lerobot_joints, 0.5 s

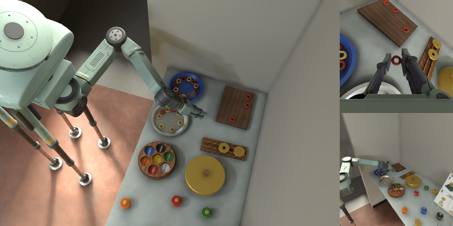R joints -86 99 94 121 128 62 -96, 762 258 78, 66 31 -69, 64 -72 29, 26. Torso joints 618. Base. Camera 883 -435 1473, -17 41 -90, 92 39 1
{"j1.pos": -86.2, "j2.pos": 99.3, "j3.pos": 93.5, "j4.pos": 120.8, "j5.pos": 128.1, "j6.pos": 62.3, "j7.pos": -96.5, "grip.pos": 21, "t1.pos": 618.5, "forward.pos": 0.0, "left.pos": 0.0, "turn_left.pos": 0.0}

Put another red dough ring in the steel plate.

{"j1.pos": -91.5, "j2.pos": 98.1, "j3.pos": 93.9, "j4.pos": 140.0, "j5.pos": 134.0, "j6.pos": 69.6, "j7.pos": -108.0, "grip.pos": 21, "t1.pos": 619.0, "forward.pos": 0.0, "left.pos": 0.0, "turn_left.pos": 0.0}
